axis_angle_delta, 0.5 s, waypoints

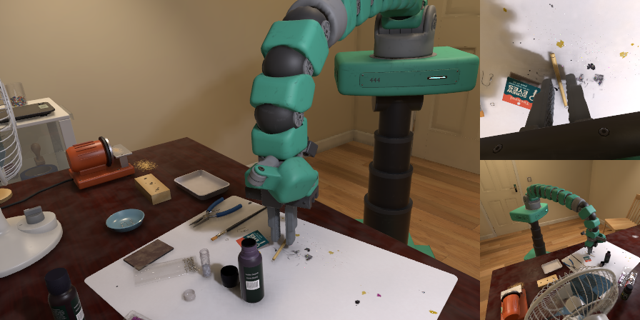R 710 -311 776, 0 0 -100, 29 96 0, 16. Camera 1253 -256 1139, -91 -20 -37, -18 98 -7

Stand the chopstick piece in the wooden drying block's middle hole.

position: 0.3 -0.1 -1.2; rotation: -0.63 -0.34 -0.70 0.7; gripper: 0.6
